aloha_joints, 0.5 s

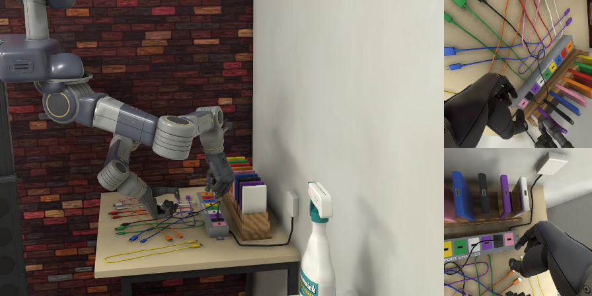R joints 36 75 -93 86 68 -86 103, 498 -136 139, -28 42 -86, 55 -67 -50, 10, tips 15 29 125, 15 65 125, 7 43 74, -10 40 66, -21 39 60. L joints -23 52 -97 80 7 -103 -91, 401 -112 113, 99 -14 -8, 2 -38 93, 13, tips 17 -27 107, 17 -67 108, 6 -44 74, -10 -40 66, -21 -39 60. Torso joints 644. Base. Camera -72 -1752 739, 34 91 -26, 94 -35 -1
[-0.401, 0.905, -1.699, 1.389, 0.128, -1.799, -1.585, 0.14, 0.017, -0.027, 0.107, 0.017, -0.067, 0.108, 0.006, -0.044, 0.074, -0.010, -0.040, 0.066, -0.021, -0.039, 0.060, 0.628, 1.316, -1.618, 1.493, 1.191, -1.493, 1.799, 0.10, 0.015, 0.029, 0.125, 0.015, 0.065, 0.125, 0.007, 0.043, 0.074, -0.010, 0.040, 0.066, -0.021, 0.039, 0.060, 0.644, 0.000, 0.000, 0.000]

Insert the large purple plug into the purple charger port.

[-0.421, 0.868, -1.350, 1.330, 0.226, -1.855, -1.281, 0.14, 0.017, -0.027, 0.106, 0.017, -0.067, 0.108, 0.006, -0.043, 0.074, -0.010, -0.041, 0.066, -0.021, -0.039, 0.059, 0.683, 1.282, -1.563, 1.449, 1.326, -1.527, 1.854, 0.10, 0.015, 0.029, 0.125, 0.015, 0.064, 0.125, 0.007, 0.043, 0.074, -0.010, 0.041, 0.066, -0.021, 0.039, 0.060, 0.644, 0.000, 0.000, 0.000]
